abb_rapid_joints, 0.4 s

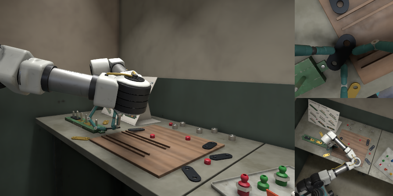R joints -23 76 41 117 -106 108 33, 359 -497 9, -2 -18 -98, -95 30 -4, 37, tips 0 -26 167, 20 13 167, -21 13 167. Torso joints 259. Base. Camera -527 -595 285, 99 -7 -13, -6 -100 2
MoveAbsJ [-23.1,76.5,41.3,117.0,-106.0,108.5,33.2], vmax, fine, tool0;
g_MoveTo 37.2;
Set_thumb [0.0,-26.0,167.2];
Set_index [20.5,12.8,166.8];
Set_middle [-21.3,12.9,166.6];
Set_torso [258.5];
Set_base [0.0,0.0,0.0];

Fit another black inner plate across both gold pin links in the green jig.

MoveAbsJ [-21.7,78.4,42.1,116.8,-103.6,109.9,34.8], vmax, fine, tool0;
g_MoveTo 22.4;
Set_thumb [0.0,-22.0,165.4];
Set_index [17.9,10.2,165.4];
Set_middle [-18.2,10.3,165.1];
Set_base [0.1,0.0,0.0];
